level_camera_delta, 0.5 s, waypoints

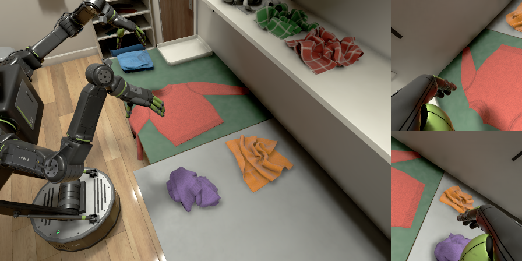R -182 666 657, 0 100 0, 97 0 25, 96, tips 15 -12 123, 21 106 124, 4 106 125, -13 107 122, -28 104 102. L -298 656 1085, 0 100 0, -97 0 -25, 96, tips 15 12 123, 21 -106 124, 4 -106 125, -13 -107 122, -28 -104 102. Base. Camera 1803, 0 76 65, 100 0 0

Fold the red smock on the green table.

R500500501500500500500 L500500501 B621540560
